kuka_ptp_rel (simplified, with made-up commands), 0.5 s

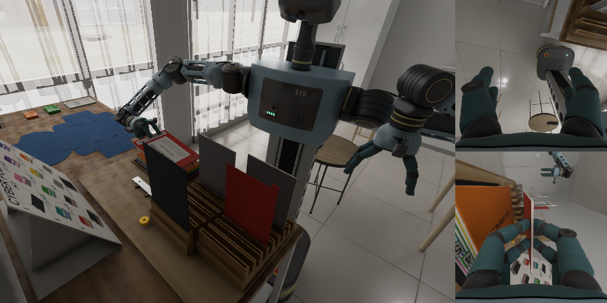R joints 77 92 -119 71 6 104 49, 322 -428 120, 18 98 1, 0 -1 100, 0, tips 19 -7 130, 19 7 130, -19 7 130, -19 -7 130. L joints 128 91 -95 141 -63 111 -36, 273 298 234, 0 0 -100, 0 -100 0, 112, tips 19 66 131, 19 -66 131, -19 -66 131, -19 66 131. Torso joints 633. Base. Camera 854 209 576, -72 -42 -55, -53 85 5

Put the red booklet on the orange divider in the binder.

R: PTP_REL {A1 -1.40, A2 -0.35, A3 -1.23, A4 -2.58, A5 0.51, A6 2.41, A7 -2.21}
